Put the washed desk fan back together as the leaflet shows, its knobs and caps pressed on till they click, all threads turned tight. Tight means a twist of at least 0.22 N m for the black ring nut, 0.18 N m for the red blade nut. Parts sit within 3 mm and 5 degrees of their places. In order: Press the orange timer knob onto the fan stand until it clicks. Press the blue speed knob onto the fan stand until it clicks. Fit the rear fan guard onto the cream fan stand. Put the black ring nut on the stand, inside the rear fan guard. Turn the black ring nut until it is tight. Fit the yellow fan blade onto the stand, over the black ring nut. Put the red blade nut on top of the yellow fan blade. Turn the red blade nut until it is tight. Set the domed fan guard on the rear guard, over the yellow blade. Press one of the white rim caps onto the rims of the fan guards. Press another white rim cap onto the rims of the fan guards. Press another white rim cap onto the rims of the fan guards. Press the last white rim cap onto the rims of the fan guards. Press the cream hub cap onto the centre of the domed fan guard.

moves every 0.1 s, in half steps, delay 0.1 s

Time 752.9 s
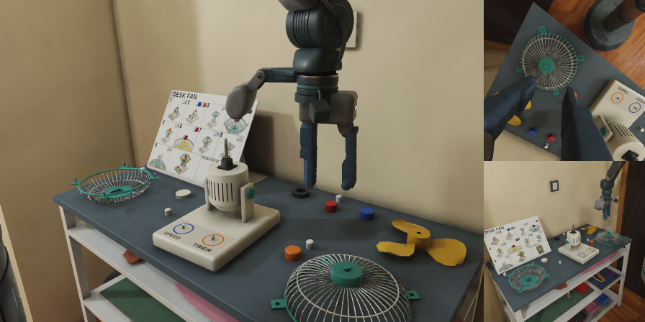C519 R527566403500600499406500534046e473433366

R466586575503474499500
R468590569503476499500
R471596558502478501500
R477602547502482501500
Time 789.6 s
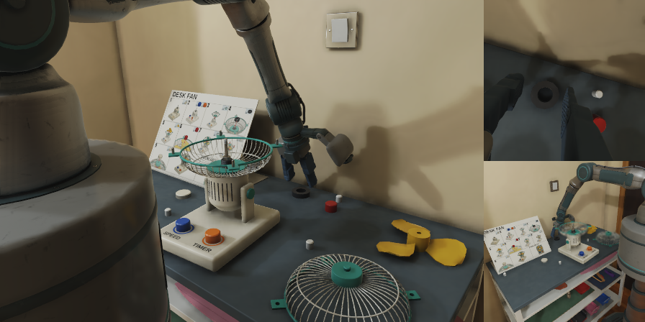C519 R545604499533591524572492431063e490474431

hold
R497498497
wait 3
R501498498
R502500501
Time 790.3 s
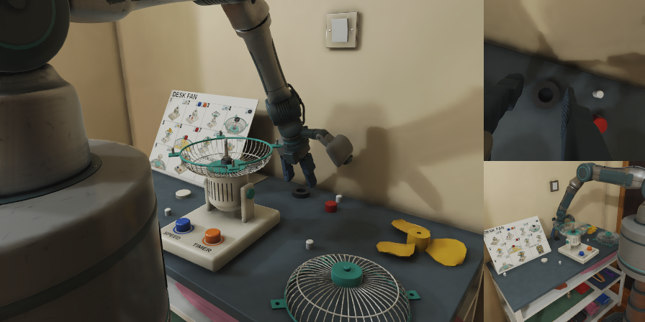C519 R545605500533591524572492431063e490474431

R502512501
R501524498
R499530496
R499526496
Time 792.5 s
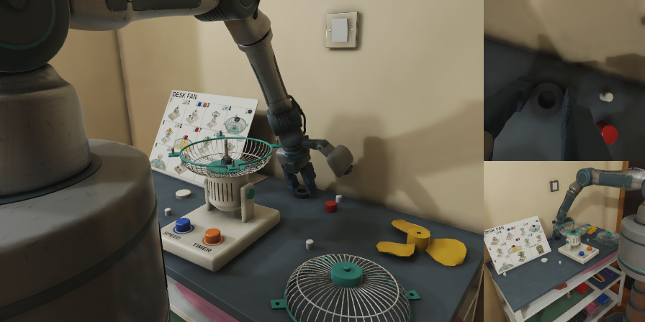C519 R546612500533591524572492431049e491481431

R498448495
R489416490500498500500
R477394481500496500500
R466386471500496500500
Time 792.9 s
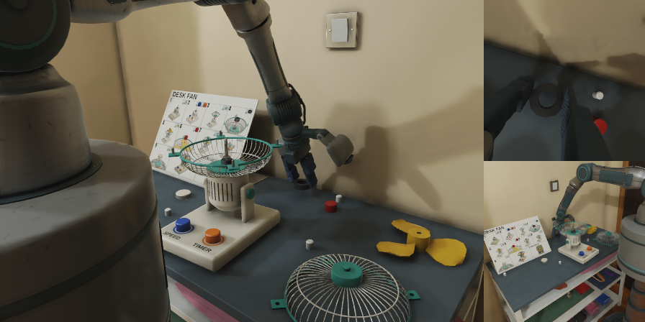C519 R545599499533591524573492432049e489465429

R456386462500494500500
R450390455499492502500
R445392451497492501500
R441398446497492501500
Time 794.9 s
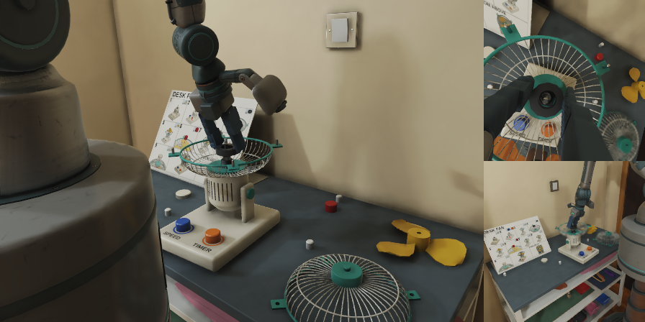C519 R496563456529591529583492444049e464415408

hold
hold
hold
hold
R496506499497500501500
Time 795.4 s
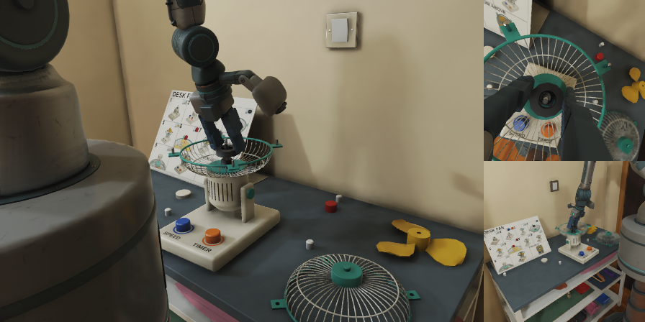C519 R496564456529591529583492444049e464415408

R496516501
R496520499497500501500
R499516497
R499512497
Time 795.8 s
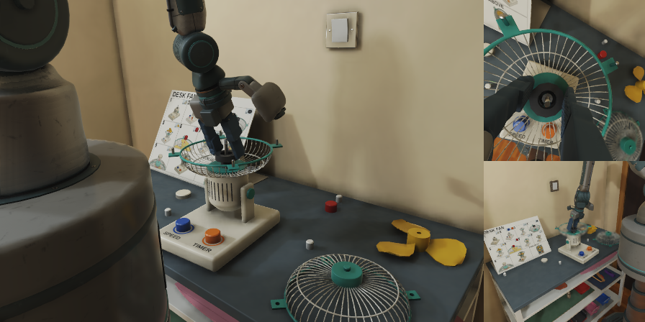C519 R495568457528592527583491445049e465418411

R499506496502504501500
R499500491502524501500
R496498486500546500500
R495498483500558500500
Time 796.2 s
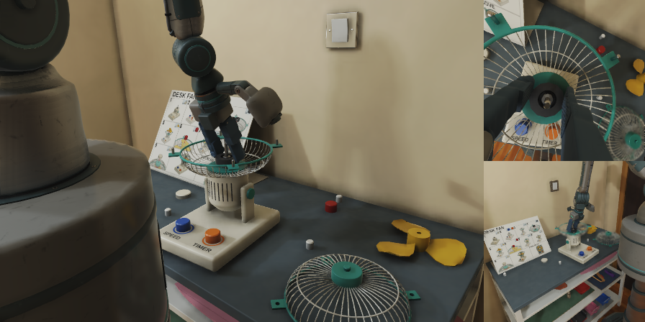C519 R495569456532592522572492431049e463419413

R493498483500566500500
R491498482501572498500
R489498482501576498500
R487500483500572500500
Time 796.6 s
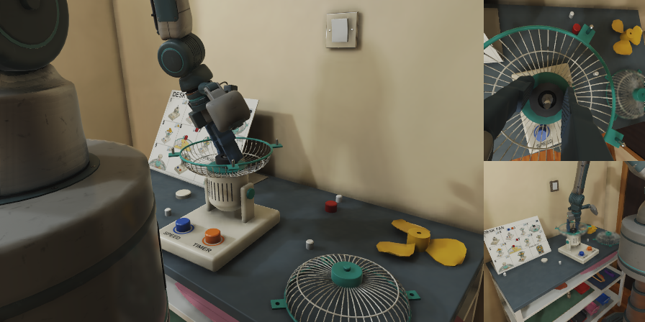C519 R493569452540592503527492404049e458421417

R491500489499544502500
hold
hold
R499498496500500500521
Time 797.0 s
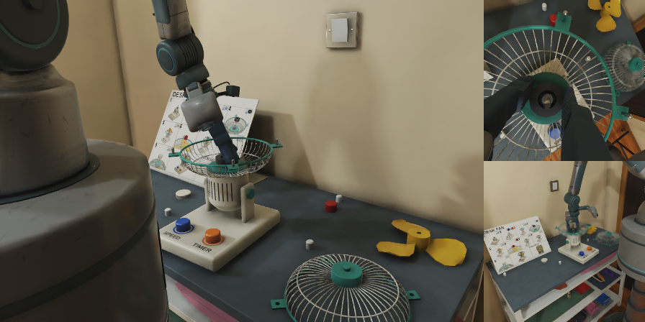C519 R492569452539592496508492401049e457422418

hold
hold
hold
hold
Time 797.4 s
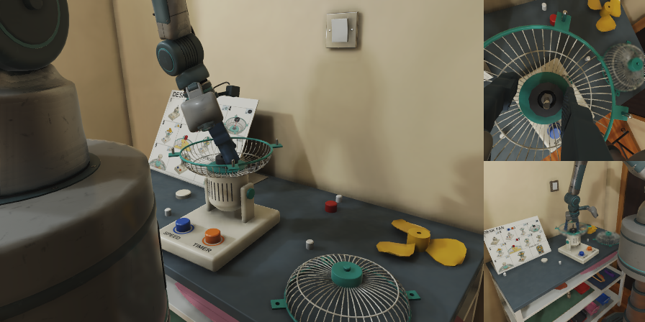C519 R492569451539592496508492401070e457422418

R499498496
R500496494499498502500
R503498492499486508500
R504500495499468516500
R505500498497458522500
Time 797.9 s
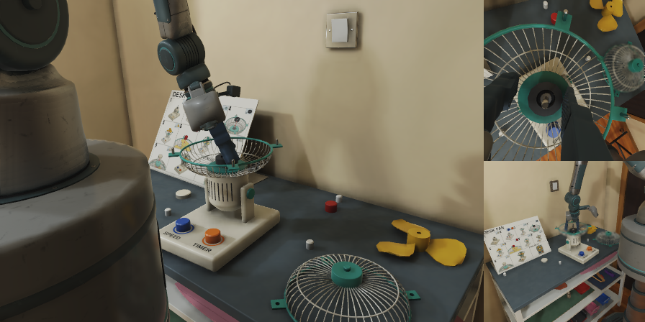C519 R492569451535594498516491402070e460421416

R504500501494456523500
R503500503493458521500
R501502503489458519500
R501502503489458519500
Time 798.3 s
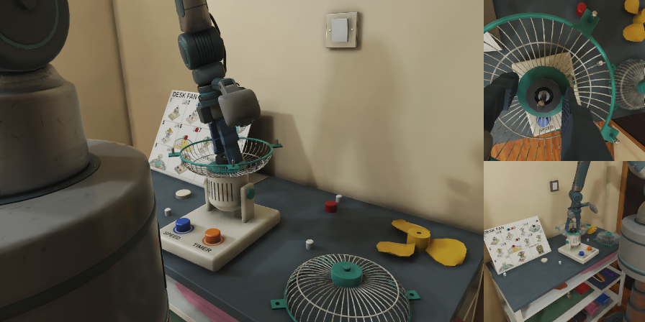C519 R494570452520598502548492413070e466421414

R501500503487458519500
R499498502486458516500
R495498502490470511500
R494500504495486507500
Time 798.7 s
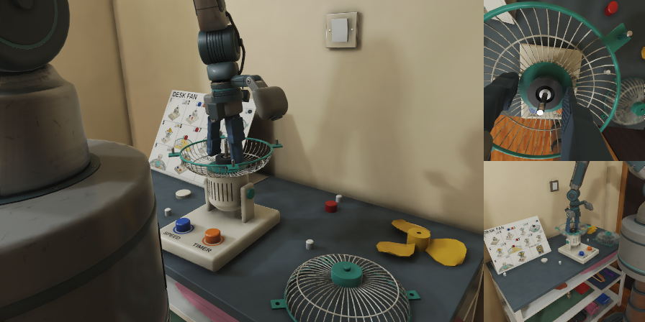C519 R494570453507600495573492432070e469423414

R496498501
hold
R498498499501500498500
hold
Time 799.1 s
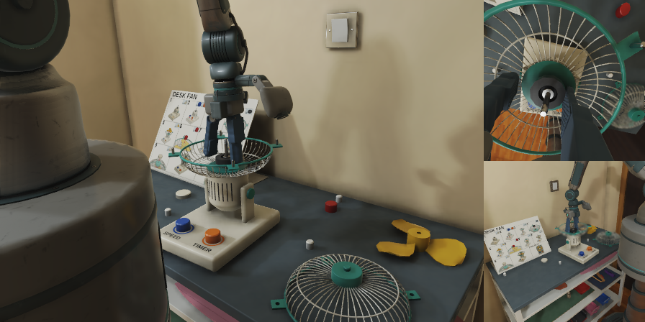C519 R493570453505600494576492435070e470424415

hold
R498498499500500500460
R498498499500500500460
R498498499502500501460
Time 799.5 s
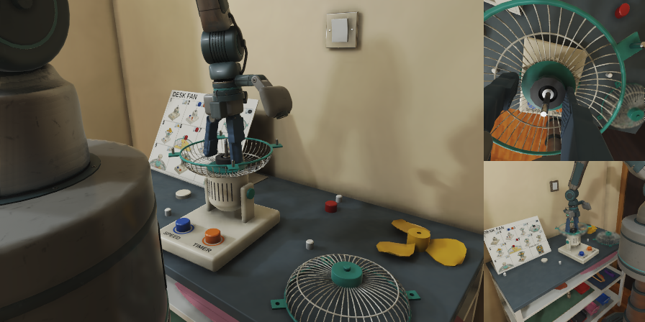C519 R493570453506600494576491435069e470424415

R498498499502500501460
R499498497500500500490
R501498498501500498490
R499498497501506498490
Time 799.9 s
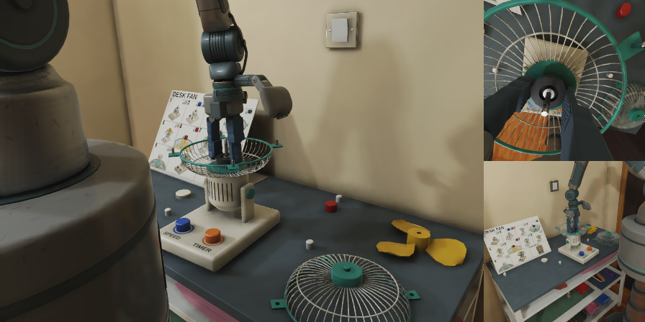C519 R493570453506600494576492436049e470424415

R492498493500544500500
R482498490500588500500
R478498490501610498500
R477498494500614500500
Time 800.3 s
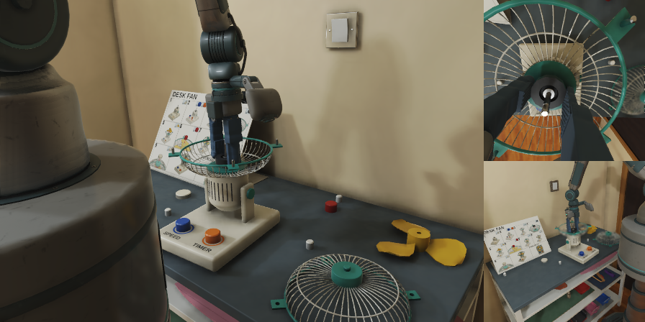C519 R491570452503600493541492409049e469423415

R475498500500614500500
R475498504500614500500
R478498509500614500500
R480498514500614500500
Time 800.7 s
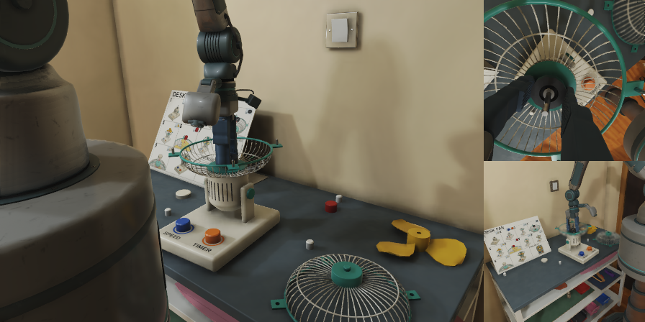C519 R485571452497600493458492410049e469423415

R485498518502614501500
R488498521502612501500
R494498523502612501500
R498498525503614499500
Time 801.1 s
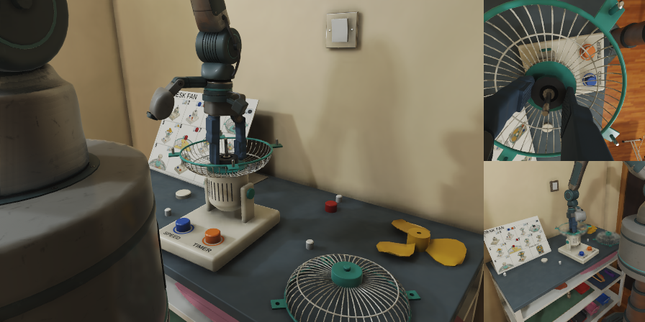C519 R482571456492600497404492472049e468424415

R505498523501614498500
R509498522501614498500
R514498520501614496500
R518498517501614496500
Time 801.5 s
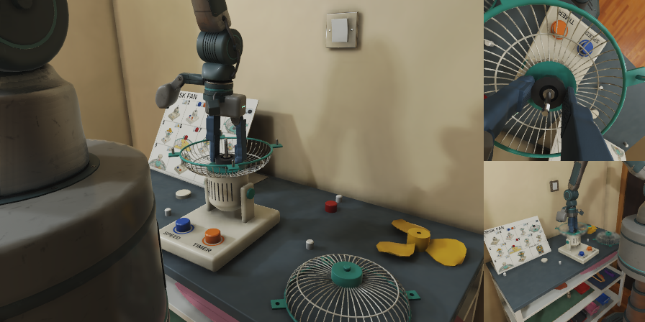C519 R483571461492600504417491555049e469424416

R519498511501612498500
R523498506499612497500
R523498502499612497500
R525498496499612497500
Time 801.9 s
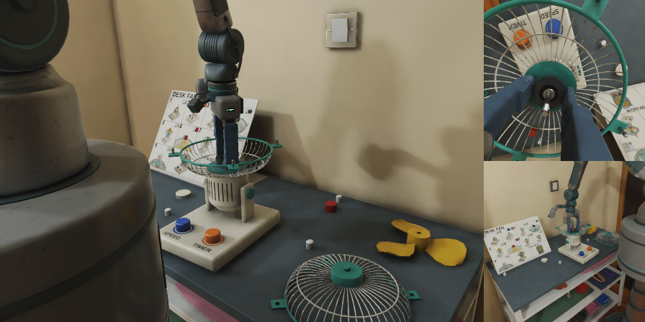C519 R487571464498600509488491599049e469424415

R522498491497612497500
R520498486496612499500
R517498482498614499500
R514498479498614499500
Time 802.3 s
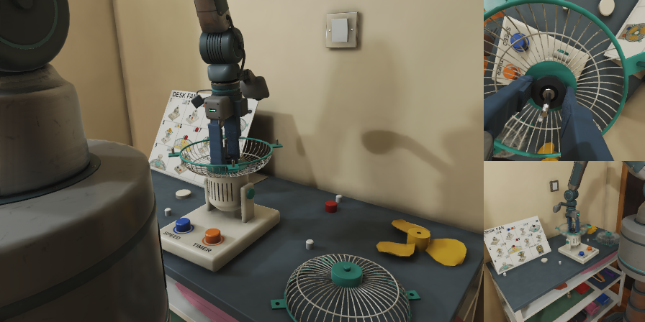C519 R492571462505600507566492574049e469424415

R508498477498614499500
R504498476498608499500
R501498484498570499500
R498498493498526499500
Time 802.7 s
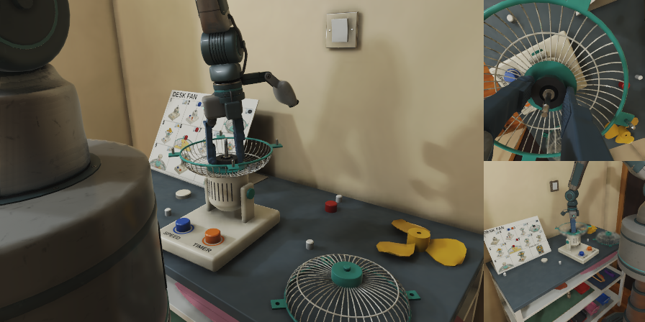C519 R494571458508600501600492504049e470424415

hold
hold
R498498499500500500521
hold
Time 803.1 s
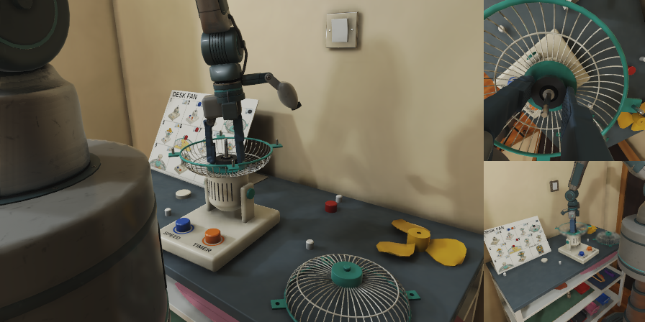C519 R494571457508600500600492499049e470424415

hold
hold
hold
R501496498500490500500
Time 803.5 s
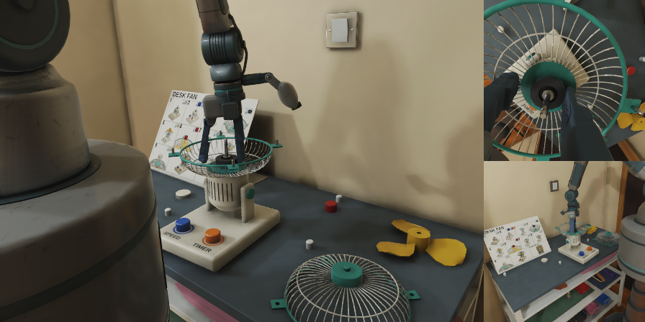C519 R495571458508600500600492499070e470424415

R506496500499474502500
R506496508499450502500
R501498515500428500500
R493498521500410500500
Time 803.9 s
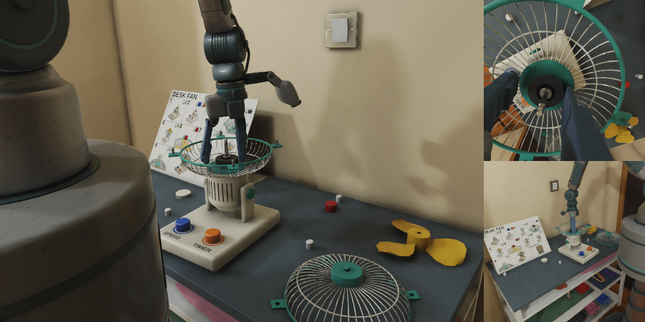C519 R496571460508600502594492534070e470425415

R486498521502398501500
R479496518502390501500
R475496512502388501500
R471498509502388501500
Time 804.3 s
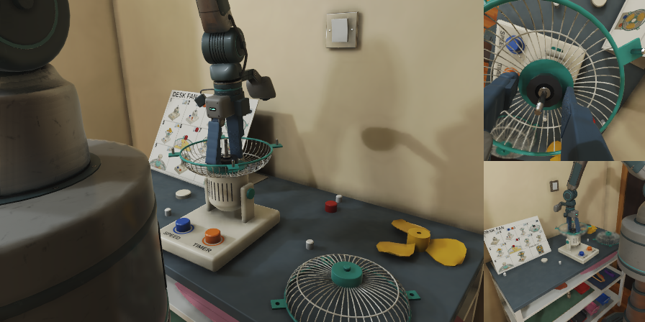C519 R491571465504600507539492592070e469425416

R470498502501390503500
R470498496499390502500
R472496490501388503500
R474496484501388503500
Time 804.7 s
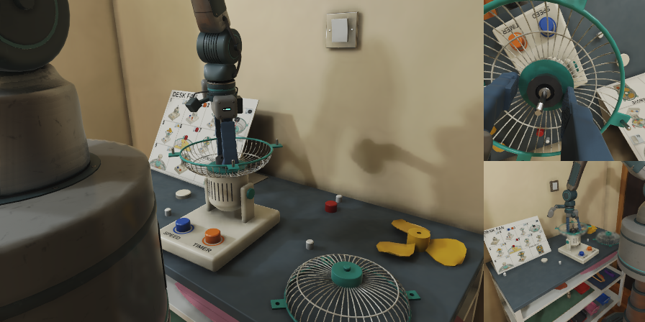C519 R485571465497600507458492590070e468424416

R478496478502390501500
R481498474500390500500
R485498471499388502500
R492498470499388502500
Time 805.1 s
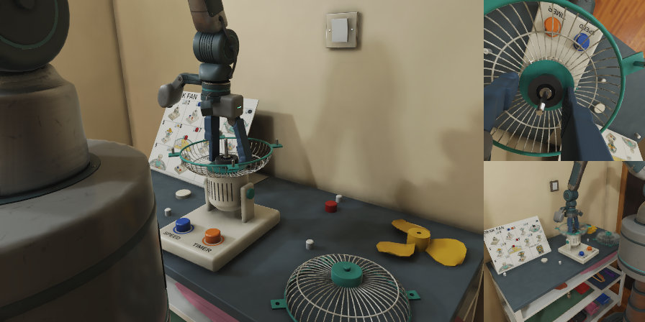C519 R481571460493600503404492528070e467424416

R498496468499390502500
R505496468500390500500
R511498468500388500500
R516498472499388502500
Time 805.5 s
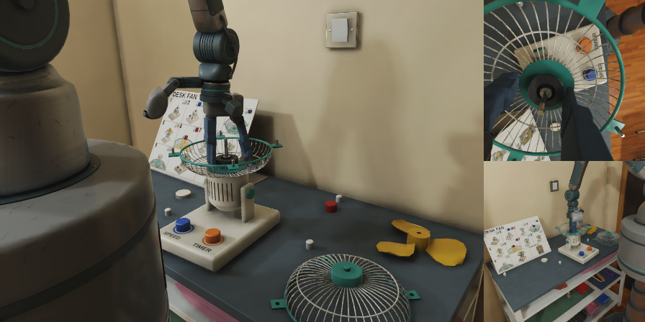C519 R482571454493600497416492447070e468423415

R521498476500390500500
R526498481500390500500
R525496488498390499500
R527498495500390500500
